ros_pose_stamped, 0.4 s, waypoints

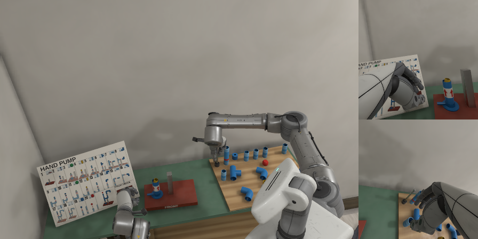R 689 -322 198, 1 1 -100, 51 -86 0, 38, tips 14 24 135, 26 78 136, 7 78 135, -11 44 71. L 766 103 140, 37 -58 -72, -86 9 -51, 12, tips 16 -37 134, 26 -64 135, 6 -65 135, -11 -44 71. Base. Camera -209 504 1300, 67 -46 -58, -60 -80 -6
right_pose: {position: {x: 0.6886, y: -0.3218, z: 0.1979}, orientation: {x: -0.964, y: -0.264, z: -0.006, w: 0.003}}
right_gripper: {position: 0.0380}
right_thumb: {thumb_x: 0.0141, thumb_y: 0.0238, thumb_z: 0.1346}
right_index: {index_x: 0.0256, index_y: 0.0779, index_z: 0.1357}
right_middle: {middle_x: 0.0067, middle_y: 0.0782, middle_z: 0.1352}
right_ring: {ring_x: -0.0105, ring_y: 0.0437, ring_z: 0.0710}
left_pose: {position: {x: 0.7663, y: 0.1028, z: 0.1397}, orientation: {x: 0.566, y: -0.736, z: 0.370, w: 0.033}}
left_gripper: {position: 0.0118}
left_thumb: {thumb_x: 0.0163, thumb_y: -0.0366, thumb_z: 0.1341}
left_index: {index_x: 0.0255, index_y: -0.0644, index_z: 0.1355}
left_middle: {middle_x: 0.0064, middle_y: -0.0650, middle_z: 0.1352}
left_ring: {ring_x: -0.0107, ring_y: -0.0437, ring_z: 0.0710}
base: {forward: 0.0000, left: 0.0000, turn_left: 0.000}

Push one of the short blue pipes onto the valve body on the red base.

right_pose: {position: {x: 0.6729, y: -0.3630, z: 0.1185}, orientation: {x: -0.965, y: -0.264, z: 0.001, w: 0.001}}
right_thumb: {thumb_x: 0.0136, thumb_y: 0.0237, thumb_z: 0.1346}
right_index: {index_x: 0.0256, index_y: 0.0780, index_z: 0.1357}
right_ring: {ring_x: -0.0105, ring_y: 0.0437, ring_z: 0.0711}
left_pose: {position: {x: 0.7665, y: 0.1026, z: 0.1396}, orientation: {x: 0.566, y: -0.736, z: 0.369, w: 0.033}}
left_gripper: {position: 0.0121}
left_thumb: {thumb_x: 0.0161, thumb_y: -0.0364, thumb_z: 0.1341}
left_index: {index_x: 0.0255, index_y: -0.0645, index_z: 0.1355}
left_middle: {middle_x: 0.0064, middle_y: -0.0651, middle_z: 0.1353}
left_ring: {ring_x: -0.0107, ring_y: -0.0436, ring_z: 0.0703}
